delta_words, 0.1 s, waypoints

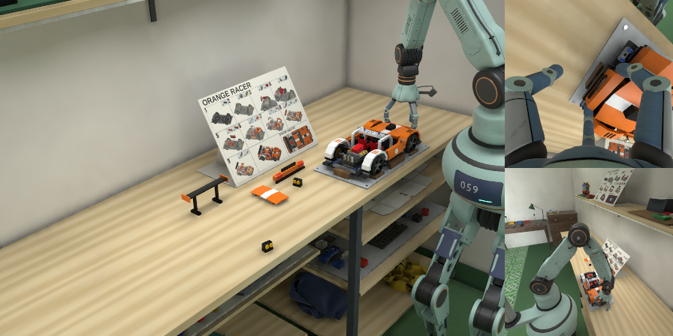R 499 863 2001, 1 100 -3, -67 -2 -74, 88, tips 0 -51 146, 46 26 146, -46 25 147. Base. Camera 928, -2 45 89, 100 5 0

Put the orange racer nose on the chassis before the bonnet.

R down 2 tipaway 0 close 14t500500500i476497497m523497496 B500500500
